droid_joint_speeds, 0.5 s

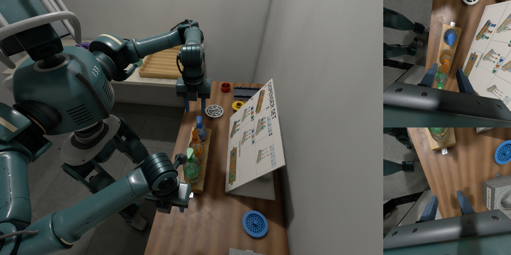R joints 88 35 -82 91 -92 97 -49, 500 -159 1052, 1 0 -100, 97 24 1, 46. L joints 100 41 -82 106 -79 102 -9, 431 159 1131, 1 0 -100, 96 26 1, 46. Torso joints 454. Base. Camera 661 -300 1624, -31 57 -76, 90 43 -5

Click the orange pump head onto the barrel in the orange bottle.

[0.00, 0.00, 0.00, 0.00, 0.00, 0.00, 0.00, 0.58, 0.00, 0.01, 0.00, 0.00, 0.01, 0.01, -0.01, 0.58, 0.000, 0.000, 0.000, 0.000]
